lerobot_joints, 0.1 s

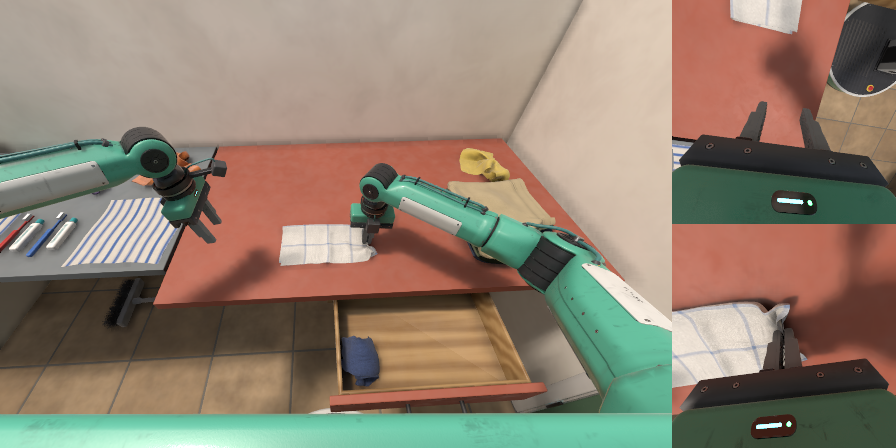R joints 60 24 -72 86 64 -90 56, 620 -89 833, -1 5 -100, 0 -100 -5, 3. L joints 93 61 -98 112 95 -75 -37, 537 283 975, 2 -18 -98, -100 -6 -1, 46. Torso joints 654. Base. Head 0 48. Camera 134 1 1443, 67 0 -75, 0 -100 0
{"right_j1.pos": 60.3, "right_j2.pos": 24.4, "right_j3.pos": -71.5, "right_j4.pos": 85.6, "right_j5.pos": 64.5, "right_j6.pos": -90.4, "right_j7.pos": 56.1, "right_grip.pos": 3, "left_j1.pos": 92.6, "left_j2.pos": 61.2, "left_j3.pos": -98.2, "left_j4.pos": 111.8, "left_j5.pos": 94.6, "left_j6.pos": -75.4, "left_j7.pos": -37.2, "left_grip.pos": 42, "t1.pos": 654.2, "forward.pos": 0.0, "left.pos": 0.0, "turn_left.pos": 0.0, "pan.pos": -0.1, "tilt.pos": 48.1}

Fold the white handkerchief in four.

{"right_j1.pos": 60.2, "right_j2.pos": 23.9, "right_j3.pos": -71.7, "right_j4.pos": 85.4, "right_j5.pos": 64.3, "right_j6.pos": -90.3, "right_j7.pos": 56.4, "right_grip.pos": 0, "left_j1.pos": 92.6, "left_j2.pos": 61.2, "left_j3.pos": -98.2, "left_j4.pos": 111.8, "left_j5.pos": 94.7, "left_j6.pos": -75.5, "left_j7.pos": -37.2, "left_grip.pos": 42, "t1.pos": 654.0, "forward.pos": 0.0, "left.pos": 0.0, "turn_left.pos": 0.0, "pan.pos": -0.2, "tilt.pos": 48.1}
